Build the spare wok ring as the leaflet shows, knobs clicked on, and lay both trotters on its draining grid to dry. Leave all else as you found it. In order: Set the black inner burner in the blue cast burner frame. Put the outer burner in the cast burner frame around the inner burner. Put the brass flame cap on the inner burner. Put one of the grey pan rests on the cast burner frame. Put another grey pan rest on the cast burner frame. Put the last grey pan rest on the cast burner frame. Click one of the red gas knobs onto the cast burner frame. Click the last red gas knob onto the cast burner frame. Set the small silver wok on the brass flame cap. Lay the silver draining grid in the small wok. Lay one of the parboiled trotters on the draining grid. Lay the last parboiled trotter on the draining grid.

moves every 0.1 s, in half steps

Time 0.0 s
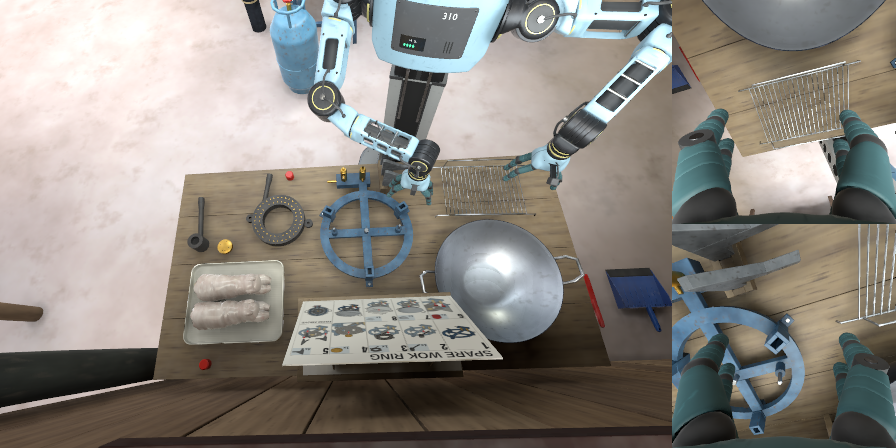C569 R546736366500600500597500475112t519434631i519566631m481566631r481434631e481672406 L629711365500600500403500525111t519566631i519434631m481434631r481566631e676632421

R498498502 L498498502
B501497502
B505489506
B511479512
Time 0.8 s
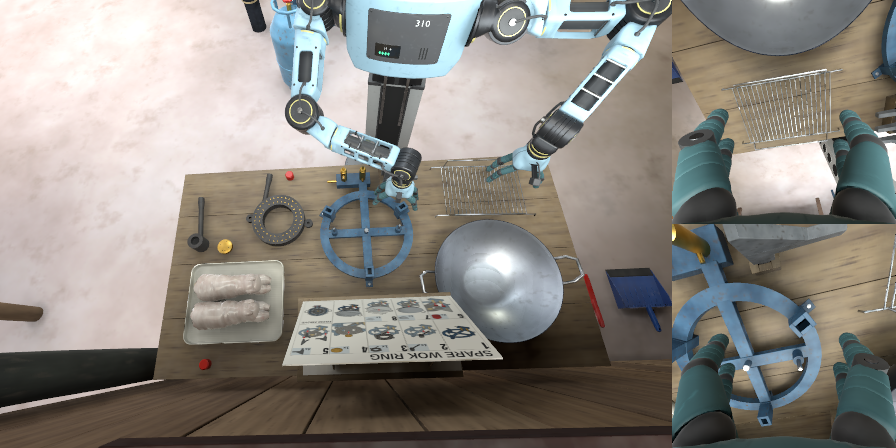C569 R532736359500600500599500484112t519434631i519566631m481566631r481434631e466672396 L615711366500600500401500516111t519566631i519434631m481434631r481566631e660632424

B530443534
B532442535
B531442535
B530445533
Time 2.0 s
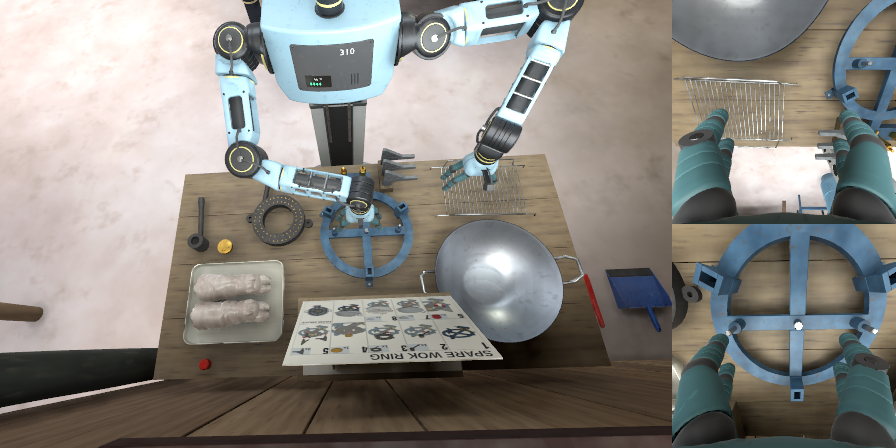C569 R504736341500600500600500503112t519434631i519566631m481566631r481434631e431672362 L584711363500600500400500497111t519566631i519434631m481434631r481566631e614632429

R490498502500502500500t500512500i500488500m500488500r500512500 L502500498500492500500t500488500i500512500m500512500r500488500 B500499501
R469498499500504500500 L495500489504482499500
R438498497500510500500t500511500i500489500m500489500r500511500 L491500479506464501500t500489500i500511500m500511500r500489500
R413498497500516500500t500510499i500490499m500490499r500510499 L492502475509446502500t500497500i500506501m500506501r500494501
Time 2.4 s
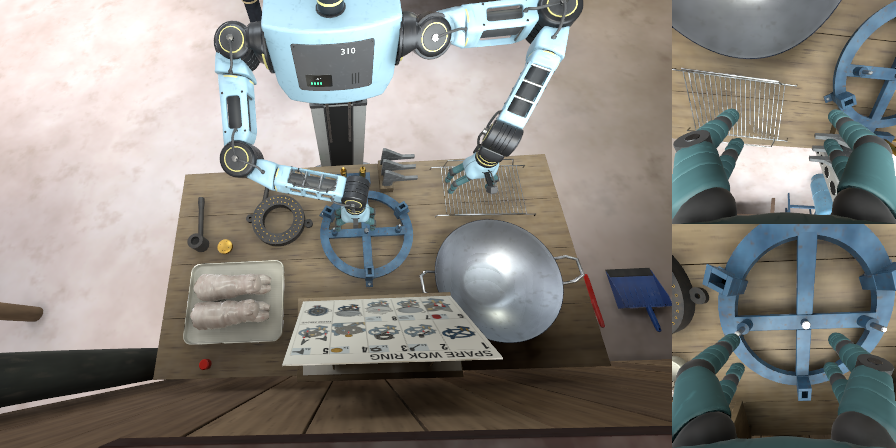C569 R498736340500600500600500500090t519447631i519554632m481554632r481446632e427672362 L584711361499600502401500485091t519553631i519446631m481446631r481554631e614634428

R385496497500526500500t500511500i500490500m500490500r500510500 L498504472511426504500t500479501i500532500m500532500r500468500
R360496496500534500500t500511500i500489500m500489500r500511500 L499504469513412505500t500495501i500508501m500508501r500492501
R341496496500540500500t500505500i500490500m500490500r500510500 L499502467514402507500t500477498i500534495m500534495r500466495
R331496497500544500500t500504500i500496500m500496500r500504500e361482547 L497502468514398509500t500508498i500488498m500488498r500512498
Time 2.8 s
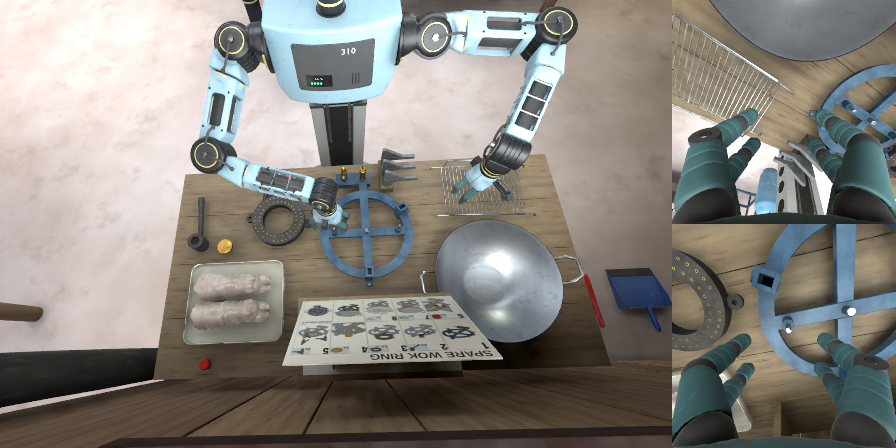C569 R477736339501600500598499482067t519458631i519542631m481542631r481458631e407672365 L584712356493599508420499440049t519536632i519470632m481470632r481530632e615642422

R329496497500548500500t500503500i500496500m500496500r500504500e366474559 L497502468513396511500
R329498497500550502500t500512499i500484498m500484498r500516498e376470567 L499504467511396512500
R329498497502554502500t500502500i500498500m500498500r500502500e386466575 L499504469507402513500t500505500i500490499m500490499r500510499
R329500497502556502500i500501500m500501500r500499500e397462578 L502504471505410513500
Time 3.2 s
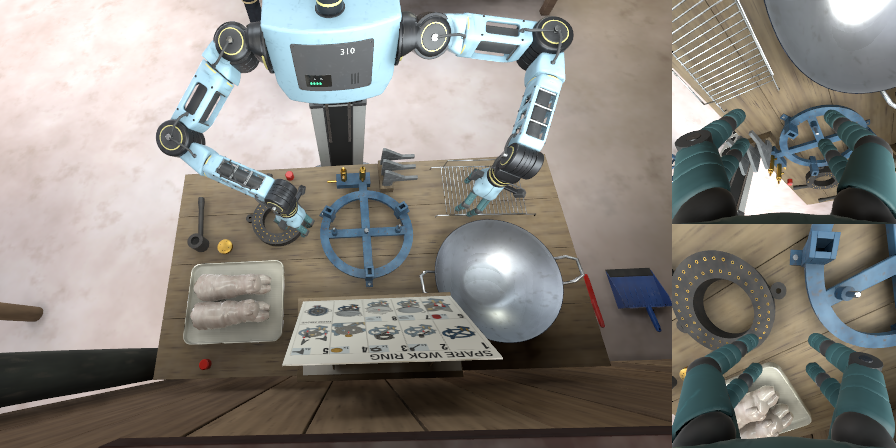C569 R449735338501600500589499455054t519465631i519534631m481534631r481466631e386668376 L584712350481598507466500406082t519550631i519451631m481451631r481549631e614645419

R329500495500556502500 L500504473503424512500
R329502497500556502500 L499502478502438510500
R329502495500556502500 L498502484499456506500
R329504497500556500500 L497500488499472504500
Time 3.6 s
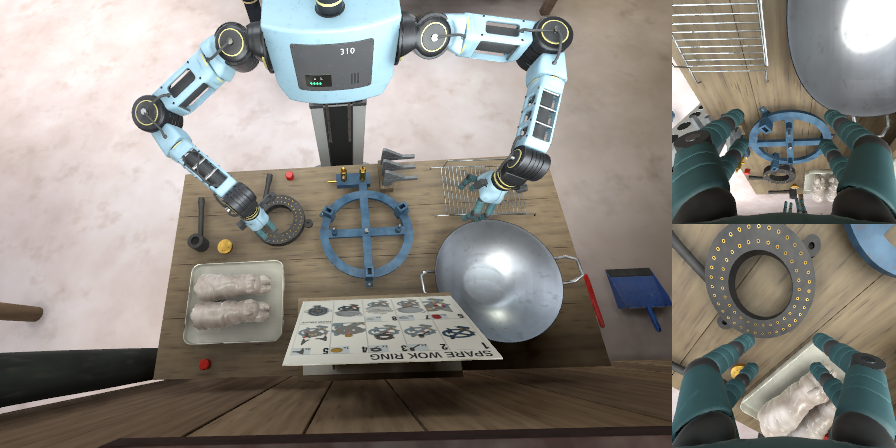C569 R422736337500600500570500429060t519462631i519538631m481538631r481462631e371661389 L583713346475597500499500400083t519550631i519450631m481450631r481550631e614646420

R329506495500556500500 L499500494498484502500
R329508497498554502500
R331510495498552502500
R333512496500550502500
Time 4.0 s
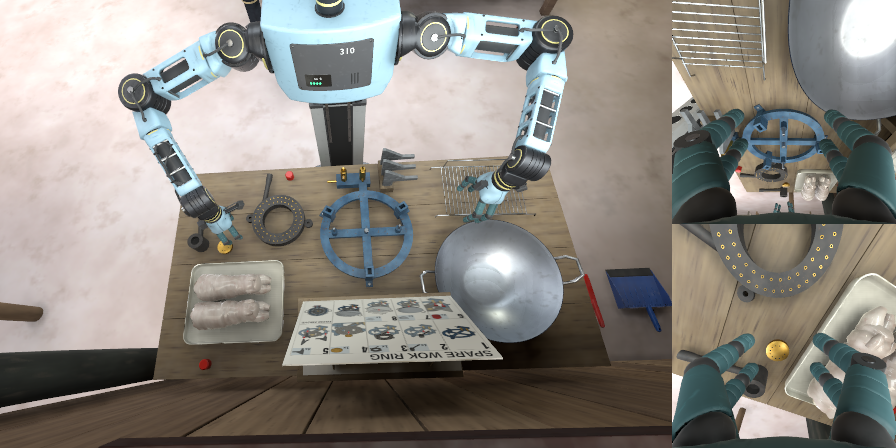C569 R394737336500600500546500411060t519462631i519538631m481538631r481462631e364655400 L583713345474596499504500400083t519550631i519450631m481450631r481550631e614645420

R335516496500546502500
R339522497500544502500
R354528498498536502500
R374534497498530502500
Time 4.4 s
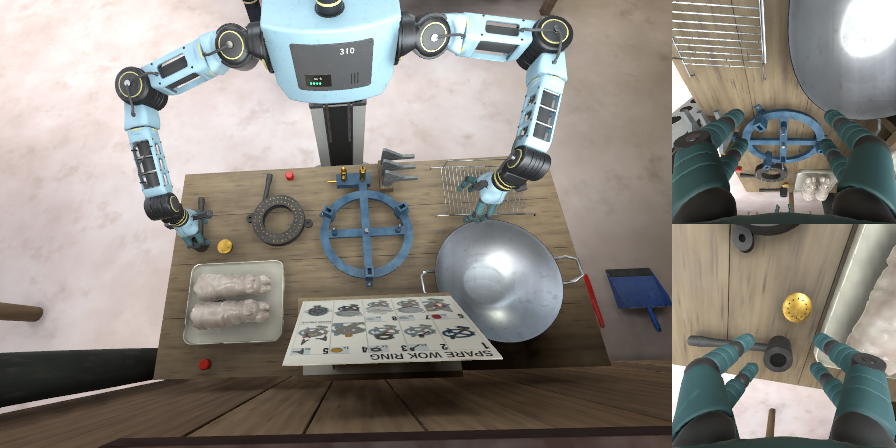C569 R369741335500600500524500403060t519462631i519538631m481538631r481462631e363653404 L583713345474597499504500400083t519550631i519450631m481450631r481550631e614645420

R405542499498522502500
R436548500498516502500
R466546502498510500500
R486536501
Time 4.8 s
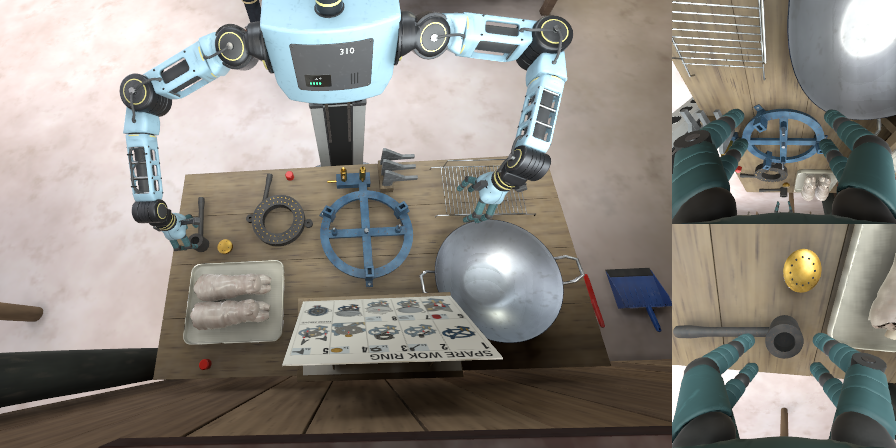C569 R358749335500600500515500401060t519462631i519538631m481538631r481462631e364656402 L583713345474597499504500400083t519550631i519450631m481450631r481550631e614645420

R498522500
hold
R500502502500500502500
R500500502
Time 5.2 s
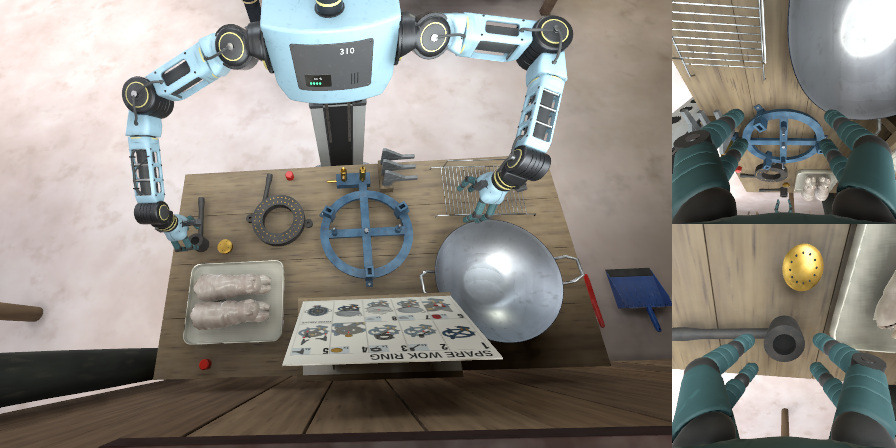C569 R358751335500600500514500401060t519462631i519538631m481538631r481462631e365657402 L583713345474597499504500400083t519550631i519450631m481450631r481550631e614645420

hold
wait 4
R501498504
hold
hold
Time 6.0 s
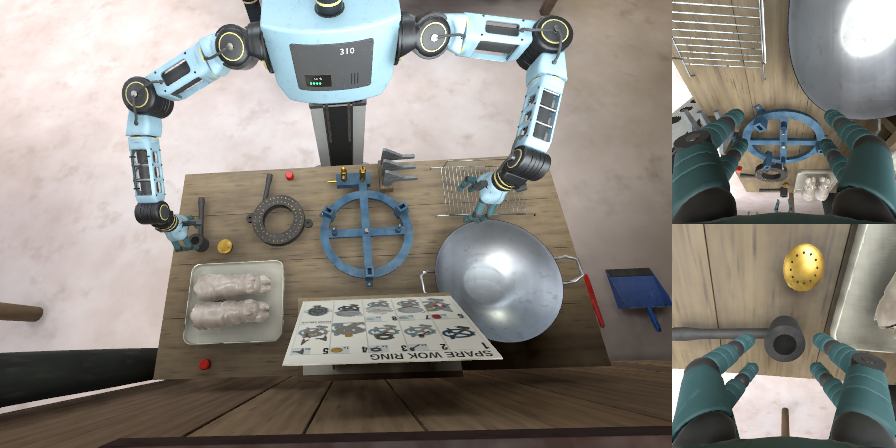C569 R358751335500600500514500401060t519462631i519538631m481538631r481462631e365657402 L583713345474597499504500400083t519550631i519450631m481450631r481550631e614645420

R500498502
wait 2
R500508500e504500489
R498520500500500498500
R496534499
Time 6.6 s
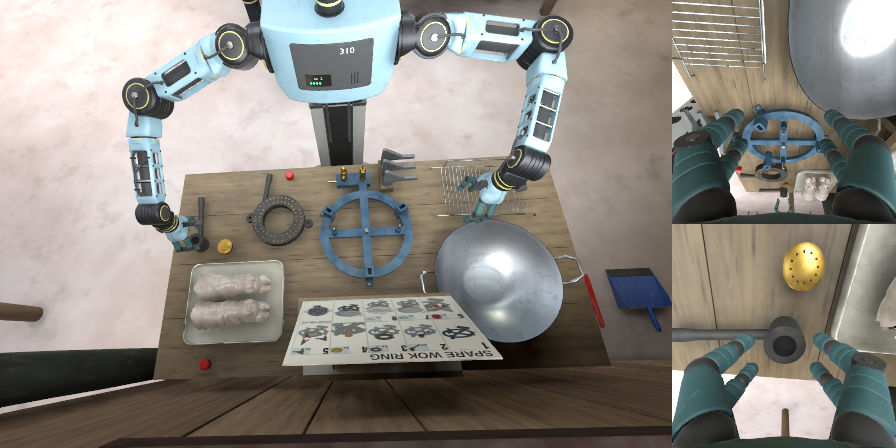C569 R358752335500600500514500401060t519462631i519538631m481538631r481462631e365657401 L583713345474597499504500400083t519550631i519450631m481450631r481550631e614645420

R496544499
R498548500
R500546502t500506500i500494500m500494500r500506500
R500536502t500512500i500488500m500488500r500512500
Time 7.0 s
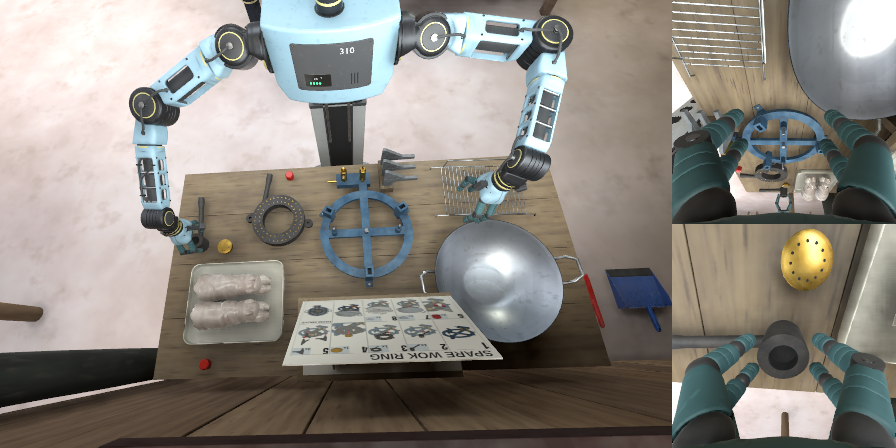C569 R357760335501600500514500401054t519465631i519536631m481536631r481464631e367662398 L583713345474597499504500400083t519550631i519450631m481450631r481550631e614645420

R498524502t500512500i500488500m500488500r500512500
Rt500511500i500489500m500489500r500511500
R500502502t500512497i500481495m500481495r500519495
R500498502t500529488i500458479m500458479r500542479
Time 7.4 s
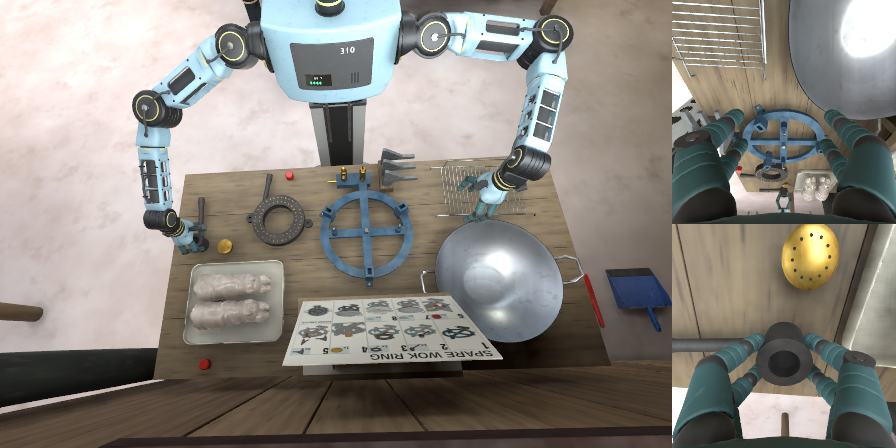C569 R357762335500600500514500401039t519473631i519528632m481528632r481473631e368663397 L583713346474597499504500400083t519550631i519450631m481450631r481550631e614645420

R500494500t500541475i500444456m500444456r500556456
Rt499541475i500444454m500444454r500556455
hold
Rt498537478i500445455r500555454
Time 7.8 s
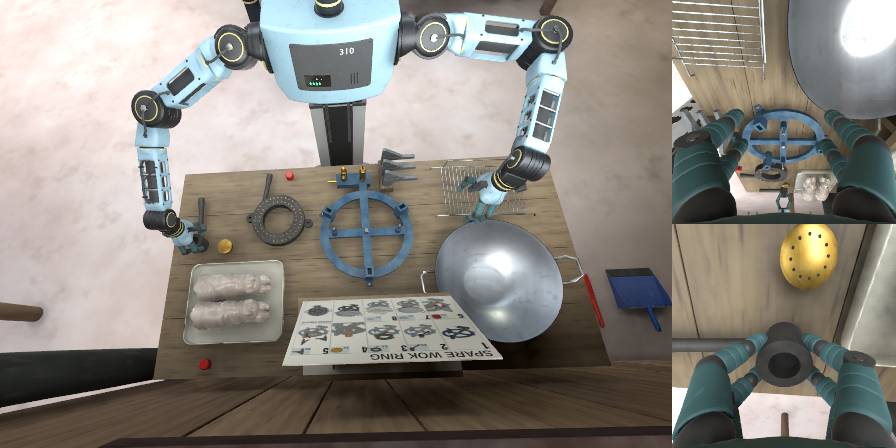C569 R357762334501600499514499401033t520476630i519526631m481527631r481474631e368663397 L583713345474597499504500400083t519550631i519450631m481450631r481550631e614645420

hold
hold
L502500502
R503488503
R505478503
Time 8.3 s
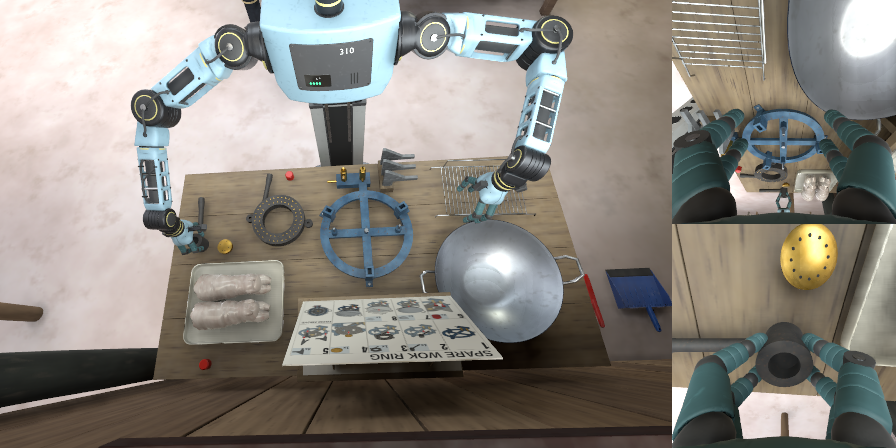C569 R357761335501600499514499401033t520476630i519526631m481527631r481474631e368663397 L583713345474597499504500400083t519550631i519450631m481450631r481550631e614645420

R517460504
R540444503
R573428504
R608424507502502500500t498535479i500448457
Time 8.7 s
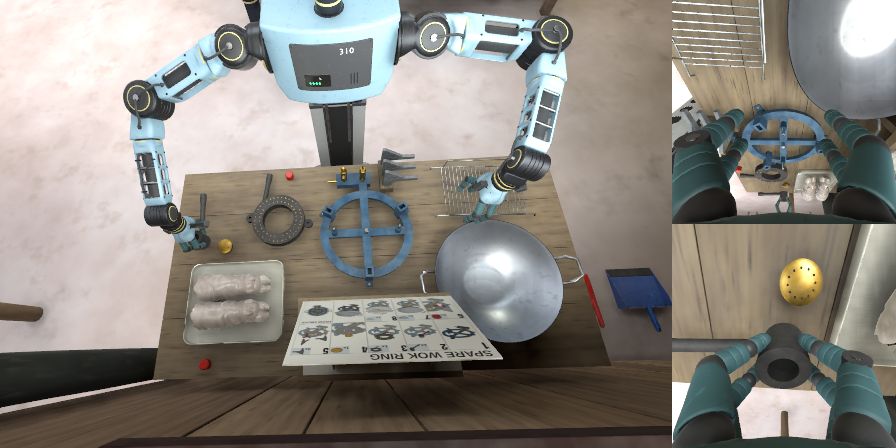C569 R364753335500600499514499401024t520480628i519520629m481528631r481471631e365658400 L583713345474597499504500400083t519550631i519450631m481450631r481550631e614645420

R635426509t498533481i500451460
R654432511502504500500
R662440511i500458464r500561453
R668444510500504500500t498526485i500460466m500444456r500560454
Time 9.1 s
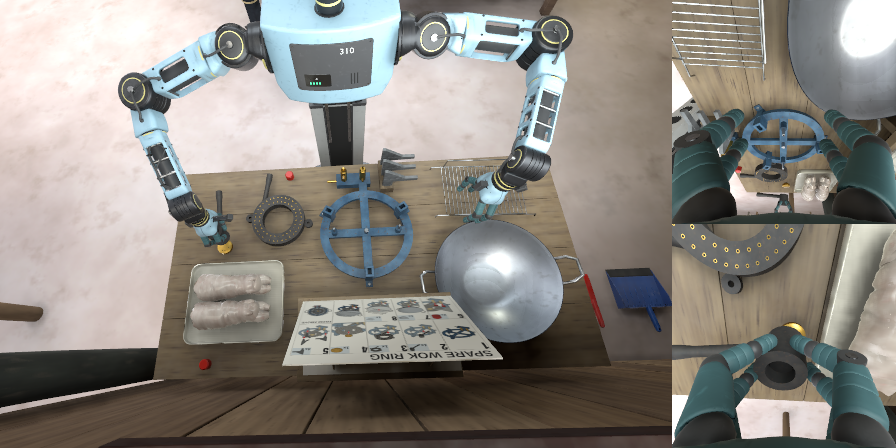C569 R388743336500600499512499401012t520486626i519514627m481528631r481468632e364655402 L583713345474597499504500400083t519550631i519450631m481450631r481550631e614645420

R670450509e518514459
R672454509502504500500t498525485i500460467m500444457r500560455
R672458511502504500500t498524486i500461468m500445458r500560456
R672460511i500461469m500445459r500559457
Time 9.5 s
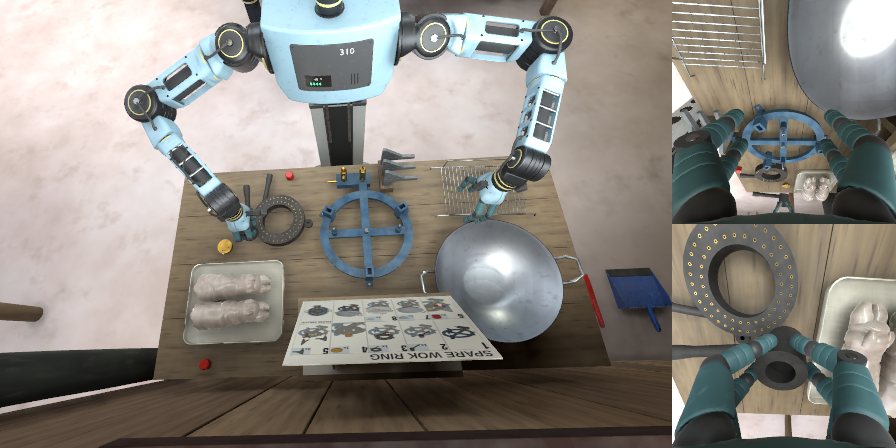C569 R416736337500600500510500400012t520486626i519514627m481528631r481468632e367658395 L583713345474597499504500400083t519550631i519450631m481450631r481550631e614646420

R672464511500504498500
R672466511
R672470511500504498500t498523487i500462470m500446460r500559458e587538411
R673474513
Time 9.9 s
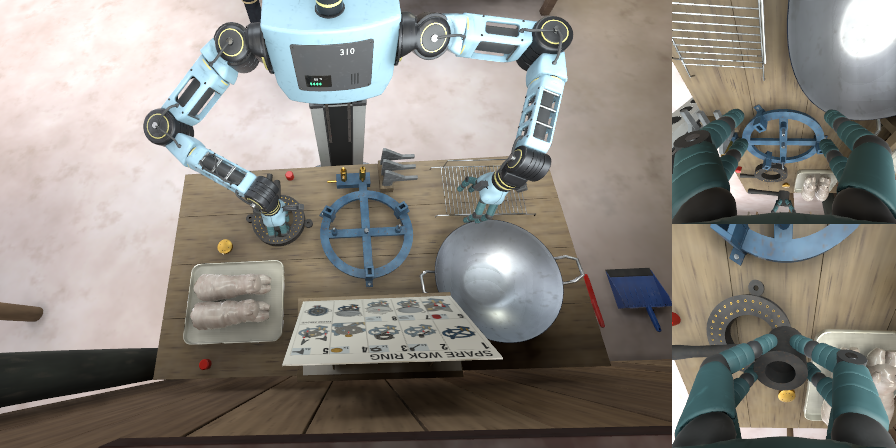C569 R444731339500600499508499400012t520486626i519514627m481528631r481468632e378665382 L583713345474597499504500400083t519550631i519450631m481450631r481550631e614646420

R673478513502504500500
R672480511
R672486511i500462471m500446461r500558459
R672492511500502498500
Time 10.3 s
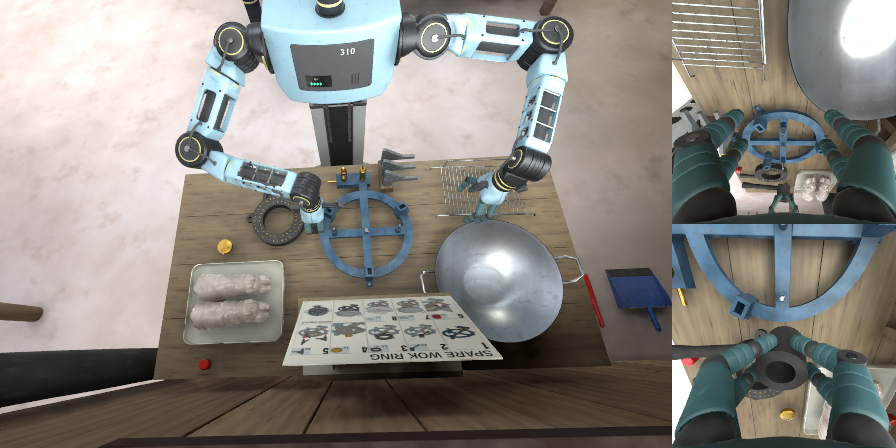C569 R473729340500600500506500400012t520486626i519514627m481528631r481468632e398671369 L584713345474597499504500400083t519550631i519450631m481450631r481550631e614645420

R671500513500504498500e652518456
R665510512e653514470
R650522512e644510484
R627536511r500558460e627510498
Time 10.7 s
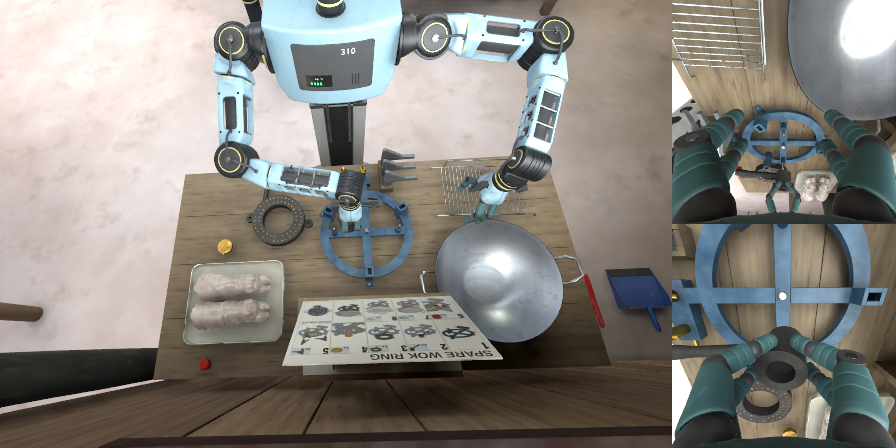C569 R499732342500600500504500400012t520486626i519514627m481528631r481468632e423674363 L584713345474597499504500400083t519550631i519450631m481450631r481550631e614645420

R594548508500502498500m500446462e600514508
R561558507e571518515
R534558505e546516514
R513546501
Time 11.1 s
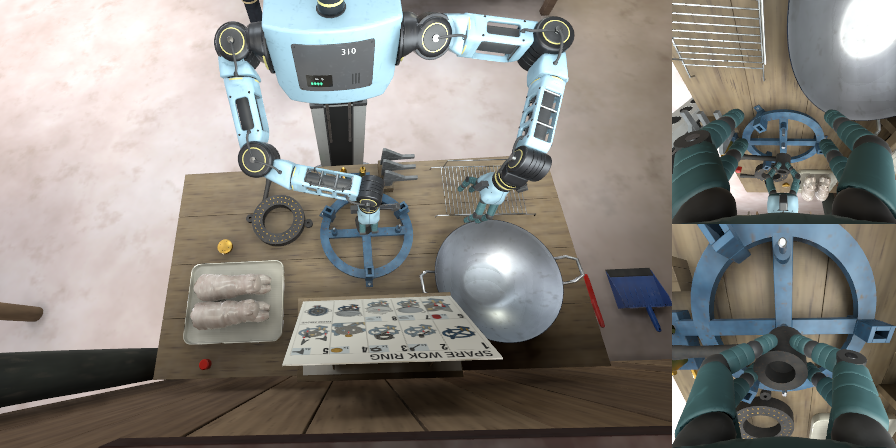C569 R510741342500600500503500400011t520486626i519514627m481528631r481468632e436677365 L584713345474597499504500400083t519550631i519450631m481450631r481550631e614645420

R502530502t498522488i500463472
R498514500
Rm500447463r500557461
Rt498521489i500464473r500557462
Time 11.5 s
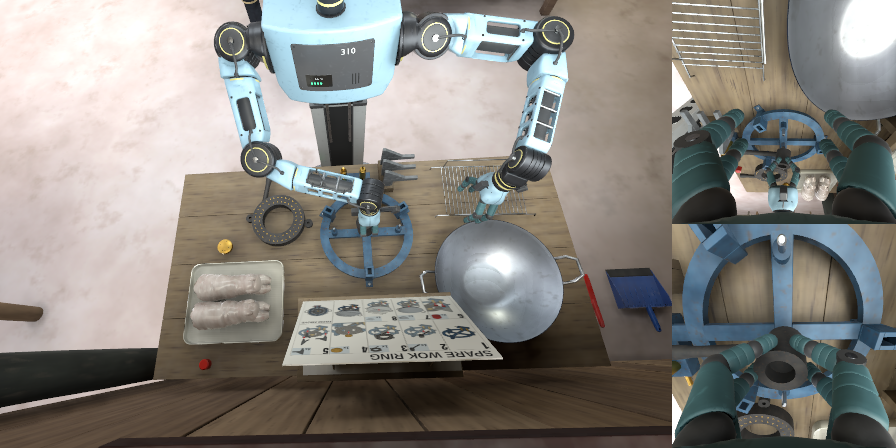C569 R511744342501600499503499400011t520486626i519514627m481528631r481468632e438678366 L584713345474596499504500400083t519550631i519450631m481450631r481550631e614645420

hold
Ri500464474m500448464
R497496503
Rt498520489i500465474m500448465r500556463
hold
R497496503502500502500t498520490i500465475m500449466r500556464
hold
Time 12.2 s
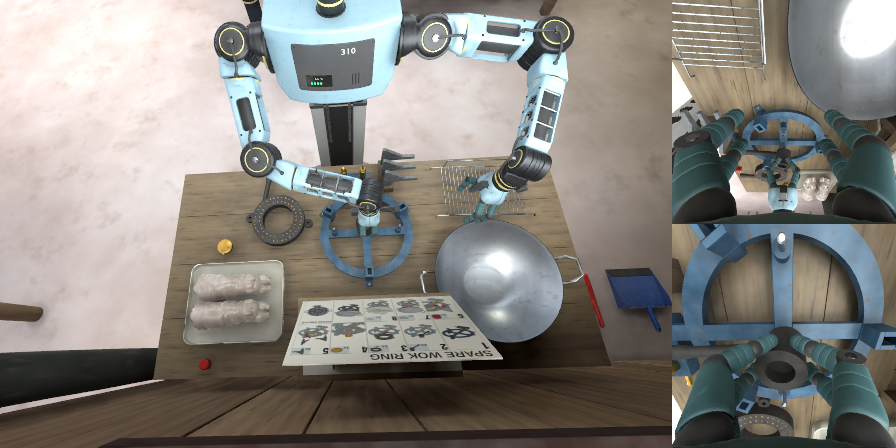C569 R510744342500600500503500400011t520486626i519514627m481528631r481468632e437678366 L584713345474596499504500400083t519550631i519450631m481450631r481550631e614645420

hold
R502496502503496503500t498519490i500466476m500449467r500555465
R506498501505494505500t498518491i500467477m500450469r500554467
R511500502508492507500i500467478
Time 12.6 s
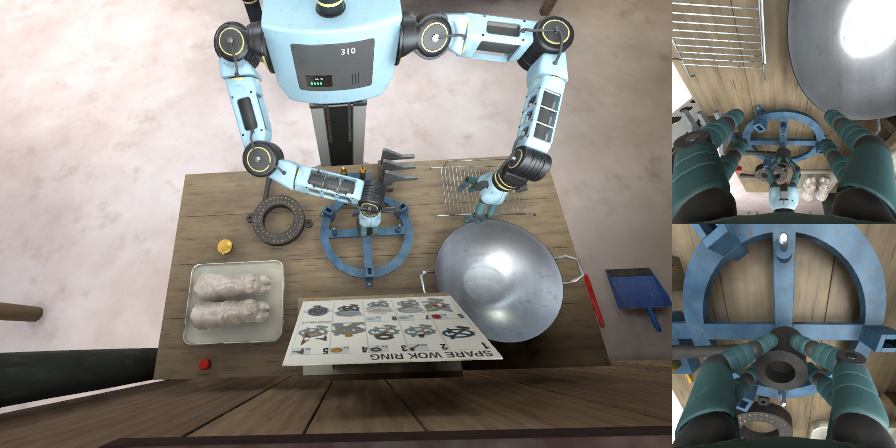C569 R511744342498600501506501400011t520486626i519514627m481528631r481468632e439677366 L584713345474597499504500400083t519550631i519450631m481450631r481550631e614645420

R511500502508492507500i500468478m500451470r500554468
R507500503505494505500
hold
hold
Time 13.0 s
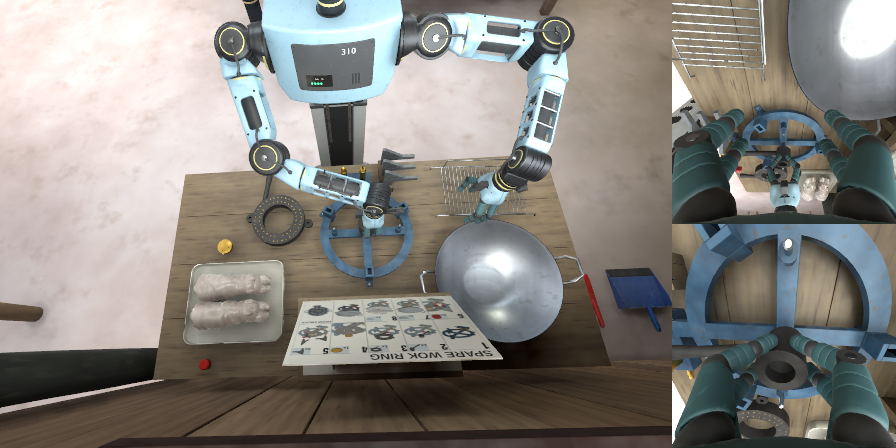C569 R512745342496600504509504400011t520486626i519514627m481528631r481468632e443677366 L584713345474596499504500400083t519550631i519450631m481450631r481550631e614645420

hold
hold
Rt498517492i500468479r500553469
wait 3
Ri500469479m500452471
R494496501
Rt498516492i500469480m500452472r500552470
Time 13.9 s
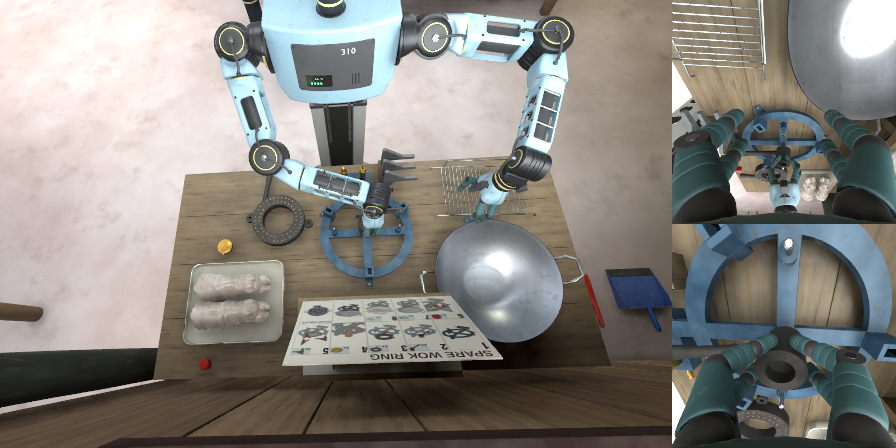C569 R512745342496600504509504400011t520486626i519514628m481528631r481468632e443677366 L584713345474596499504500400083t519550631i519450631m481450631r481550631e614645420

hold
hold
hold
R498498502503500503500
R500500500503502505500
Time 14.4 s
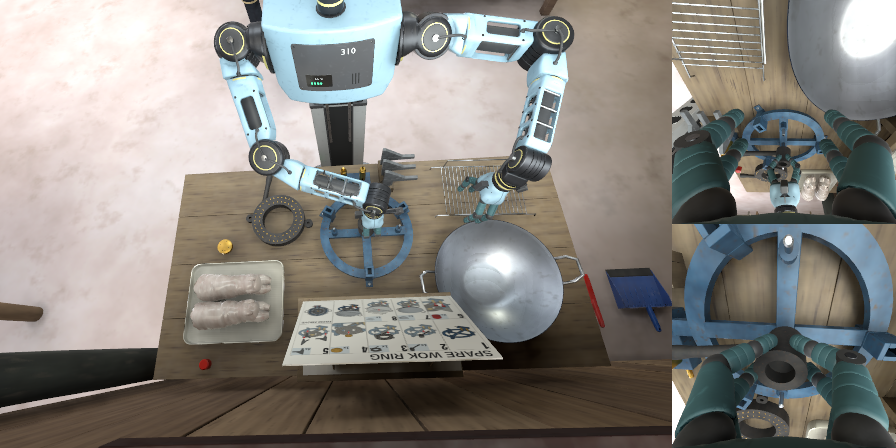C569 R512745342495600504509504400011t520486626i519514628m481528631r481468632e443677366 L584713345474596499504500400083t519550631i519450631m481450631r481550631e614645420

R500502500506502507500
R502506500506504509500
R500508500
R500510502504502507500
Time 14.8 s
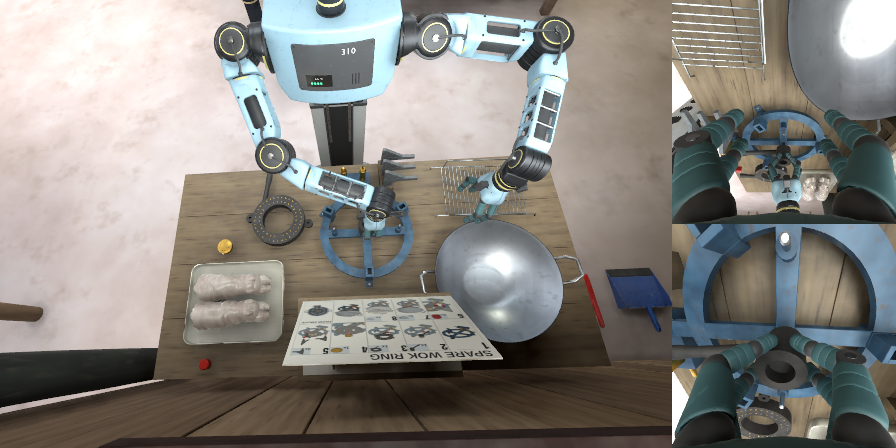C569 R512747342491599507507507400011t520486626i519514628m481528631r481468632e447676367 L584713345474596499504500400083t519550631i519450631m481450631r481550631e614645420

R498512502
R498514502
R498518502
R498524500
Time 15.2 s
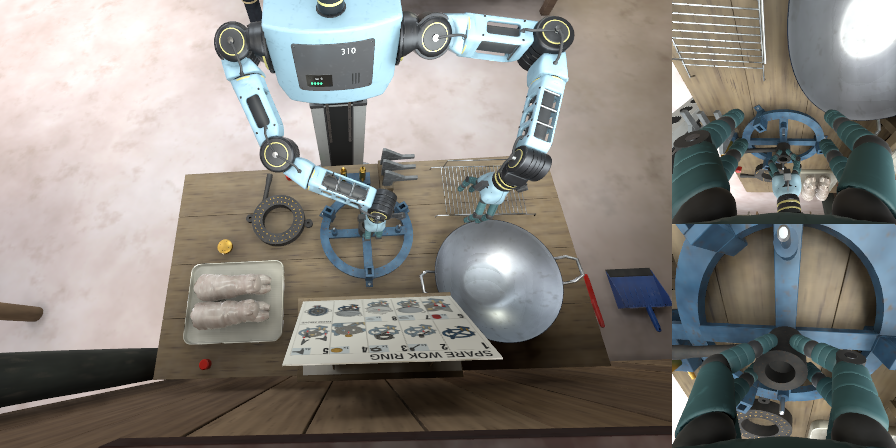C569 R513750342489599507506508401011t520486626i519514628m481528631r481468632e450677368 L584713345474596499504500400083t519550631i519450631m481450631r481550631e614645420

R496522501
R496516501
hold
hold
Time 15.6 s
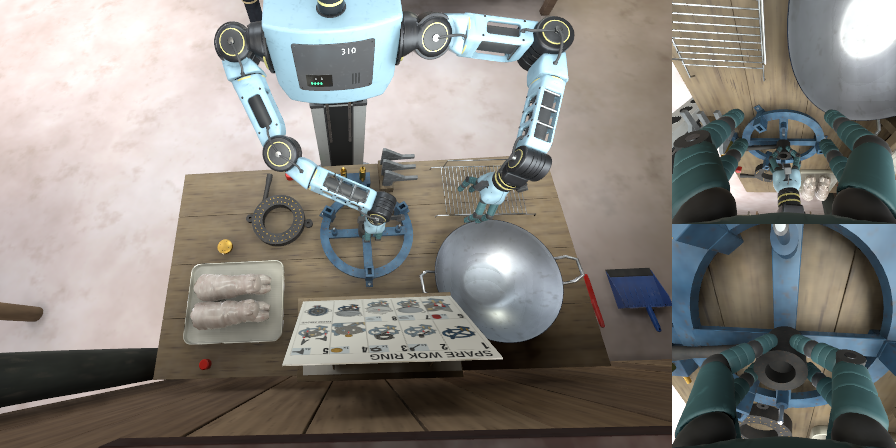C569 R512753342489599508506509401011t520486626i519514628m481528631r481468632e451678370 L584713345474596499504500400083t519550631i519450631m481450631r481550631e614645420

hold
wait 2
R498500502498502500500
R498500502498504500500
R498500500500508500500
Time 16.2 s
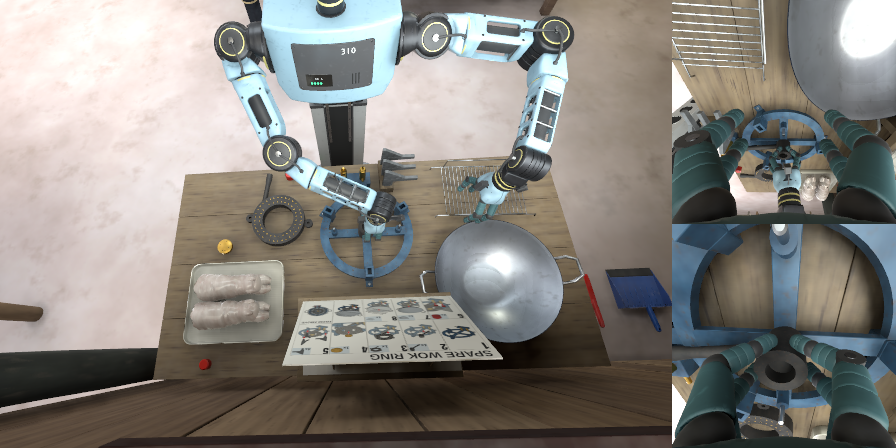C569 R512753342490599508505509401011t520486626i519514628m481528631r481468632e451678370 L584713345474596499504500400083t519550631i519450631m481450631r481550631e614645420

R498500500500510500500
R498500500500514500500
R498500500498516500500
R498500500498514500500
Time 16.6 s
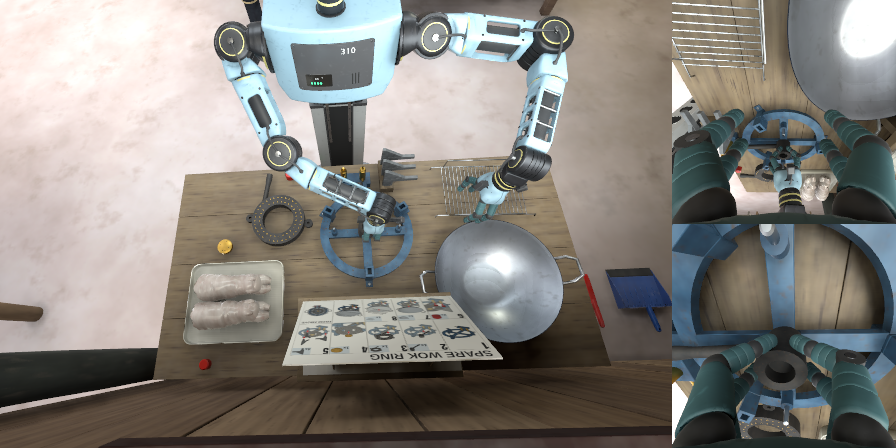C569 R512753342490599509498509400011t520486626i519514628m481528631r481468632e452678370 L584713345474596499504500400083t519550631i519450631m481450631r481550631e614645420

R498500500498512500500
hold
R498500500498506500500
hold
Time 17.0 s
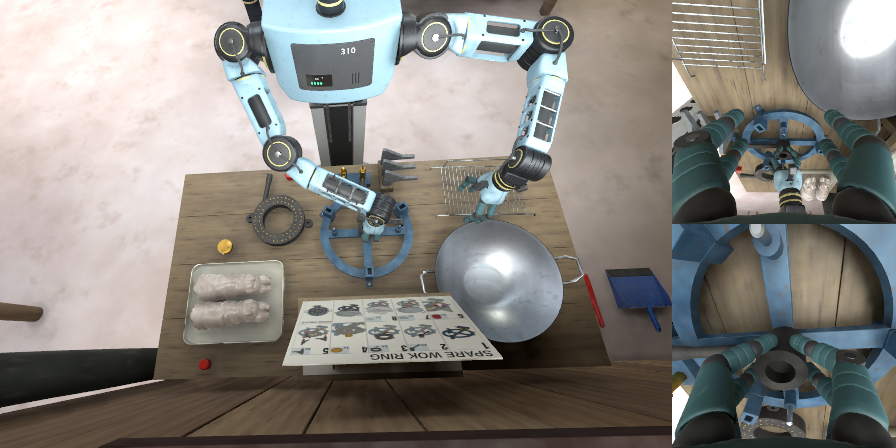C569 R512753341491599509493509401011t520486626i519514628m481528631r481468632e452678370 L584713345474596499504500400083t519550631i519450631m481450631r481550631e614645420

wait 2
R497502503t499512494i500476486m500461482r500543481
Rt499504498i500491496m500486496r500516496
Rt500499500i500501500m500501500r500499500
Rt500497501i500503500m500503500r500497500
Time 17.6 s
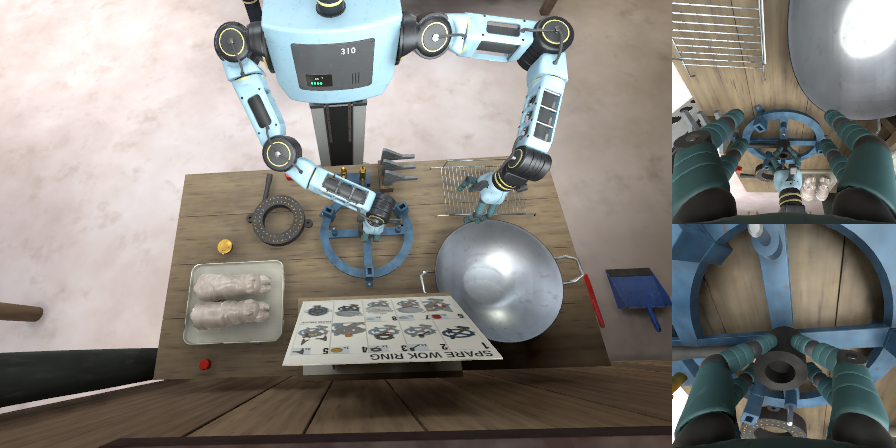C569 R512753341491599509493509401014t520485626i519515628m481530631r481465632e451678370 L584713345474596499504500400083t519550631i519450631m481450631r481550631e614645420

Rt500495501i500505500m500505500r500496500
Rt499483504i500518502m500508500r500493500
Rt499479504i500520502m500508499r500493499
Rt498482503i500514502m500502500r500498499
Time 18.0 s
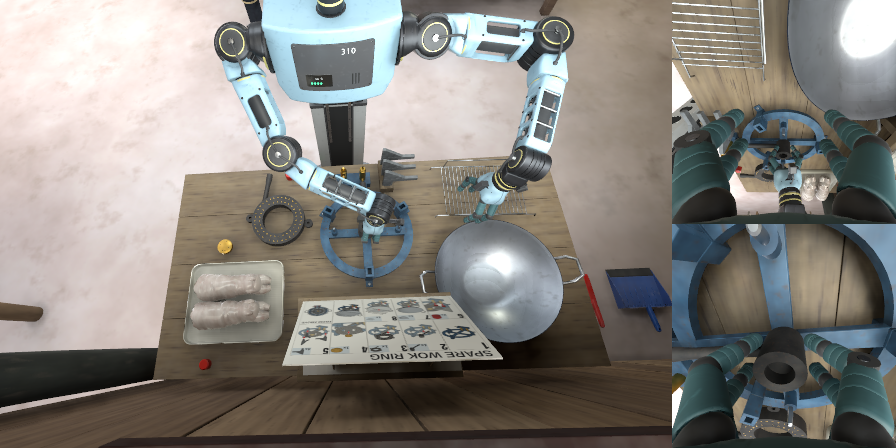C569 R512754341490599509493508401048t519467630i519531630m481538631r481458631e451678370 L584713345474596499504500400083t519550631i519450631m481450631r481550631e614645420

Rt499494501i500506501m500498500r500504499
Rt500501500r500507500
hold
Rt500501500
R498496500
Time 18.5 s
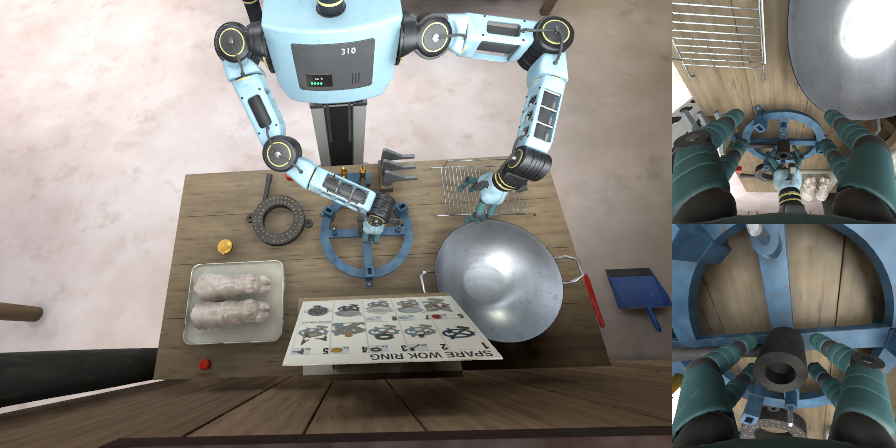C569 R512754342490599509493508401053t519465630i519534631m481535631r481464631e451678370 L584713345474596499504500400083t519550631i519450631m481450631r481550631e614645420

R498486500r500502500
R498474502t500494500i500507500m500506500r500495500
R497452503r500494500
R491434504500496498500
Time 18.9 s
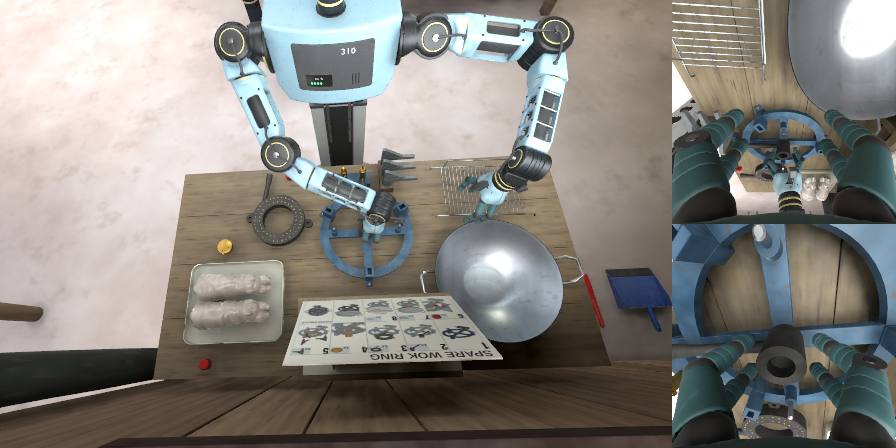C569 R512750341490599509493508401062t519461631i519539631m481539631r481461631e450677369 L584713345474596499504500400083t519550631i519450631m481450631r481550631e614645420

R469426509500486498500r500498500e446482469
R444430515498474498500
R406444521498456498500
R373460528498442498500
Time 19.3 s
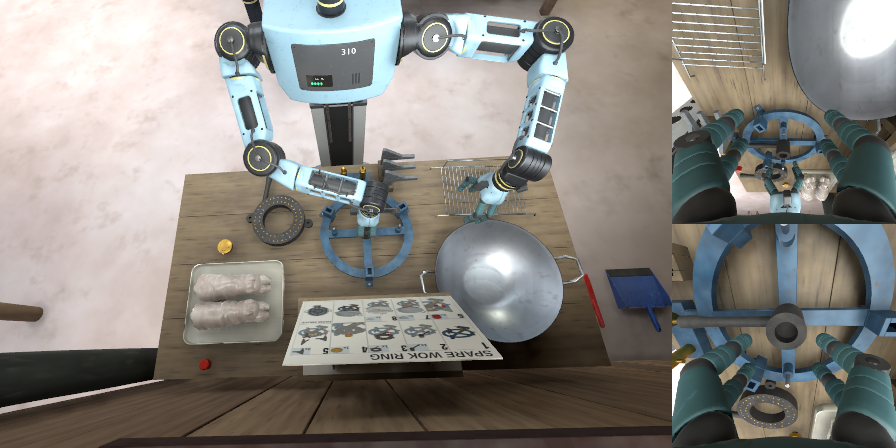C569 R505739343491599506505506400065t519459631i519541631m481541631r481459631e438675364 L584713345474596499504500400083t519550631i519450631m481450631r481550631e614646420

R348476534499428496500
R334490537499418496500e328480510
R330502538499412496500e328470526
R328510538501408496500
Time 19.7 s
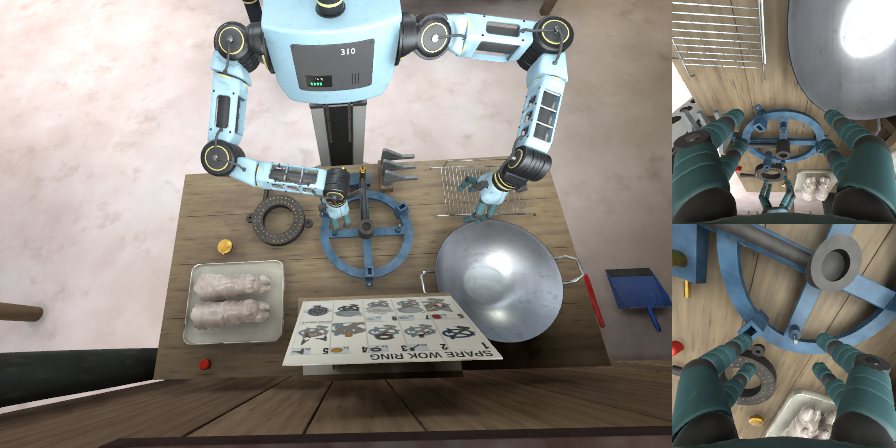C569 R480736347493600500546503411066t519459631i519541631m481541631r481459631e410673365 L583713345474596499504500400083t519550631i519450631m481450631r481550631e614645420

R330520538503406495500
R332528537503406495500
R334538537503410495500
R340546536503416495500
